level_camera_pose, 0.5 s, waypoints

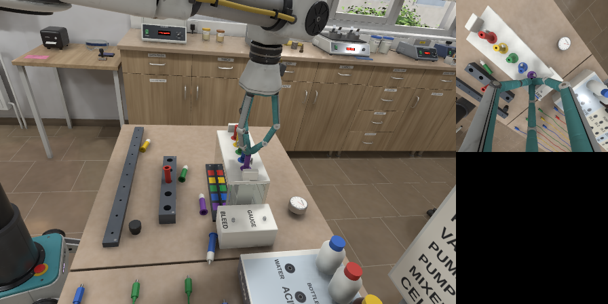R 83 332 518, 1 100 0, 40 0 -92, 0, tips 0 -6 199, 4 2 200, -5 3 200. Base. Camera 526, 6 55 83, 100 -10 0
R521583380501600500540500408000t500500500i500500500m500500500 B500500500

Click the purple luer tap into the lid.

R521586380t500504498i493495497m507496498 B500499500
